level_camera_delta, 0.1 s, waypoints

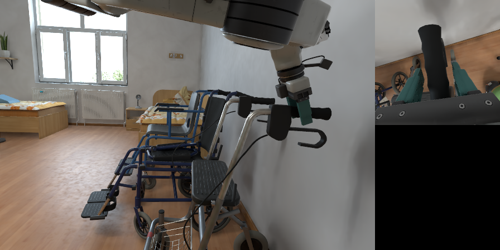R 342 83 647, 40 91 13, -2 15 -99, 56. Camera 987, 1 19 98, 100 -4 0

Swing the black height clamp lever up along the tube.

R480470500500500501538
